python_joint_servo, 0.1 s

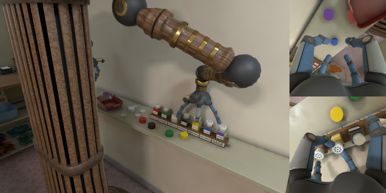R joints 79 67 -117 114 57 -76 23, 506 -372 961, 1 1 -100, 93 38 1, 34, tips 0 -27 163, 116 0 177, 0 27 163, -121 0 175. L joints -75 -55 81 115 54 -97 100, 441 559 1035, 1 0 -100, 0 -100 0, 75, tips 0 47 179, 47 0 179, 0 -47 179, -47 0 179. Torso joints 575. Base. Camera -485 -783 1531, 71 59 -39, 64 -77 1
right.servo_j([1.370, 1.172, -2.047, 1.989, 0.999, -1.330, 0.397])
right.gripper.move(0.034)
right.move_thumb(0.000, -0.027, 0.163)
right.move_index(0.116, 0.000, 0.177)
right.move_middle(0.000, 0.027, 0.163)
right.move_ring(-0.121, 0.000, 0.175)
left.servo_j([-1.306, -0.956, 1.416, 2.010, 0.951, -1.695, 1.751])
left.gripper.move(0.075)
left.move_thumb(0.000, 0.047, 0.179)
left.move_index(0.047, 0.000, 0.179)
left.move_middle(0.000, -0.047, 0.179)
left.move_ring(-0.047, 0.000, 0.179)
torso.move(0.575)
base.move(0.000, 0.000, 0.000)

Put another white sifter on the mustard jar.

right.servo_j([1.372, 1.181, -2.036, 2.002, 1.010, -1.340, 0.400])
right.gripper.move(0.037)
right.move_thumb(0.000, -0.028, 0.162)
right.move_middle(0.000, 0.029, 0.162)
right.move_ring(-0.121, 0.000, 0.176)
